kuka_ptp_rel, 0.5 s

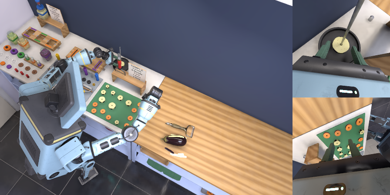R joints 114 21 -61 48 91 -115 -74, 611 -204 180, -26 26 -93, -94 -30 18, 44. L joints 92 38 -59 57 -90 47 -32, 757 298 49, 62 -45 -64, -59 -81 0, 66. Torso joints 411. Base. Camera 100 -737 1612, 35 34 -87, 77 -64 5

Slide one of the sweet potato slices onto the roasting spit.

R: PTP_REL {A1 0.08, A2 -0.07, A3 -0.02, A4 -0.21, A5 -0.03, A6 -0.02, A7 -0.13}
L: PTP_REL {A1 -0.11, A2 17.45, A3 -3.08, A4 30.90, A5 -4.83, A6 0.53, A7 19.96}
L: GRIP(58.9)
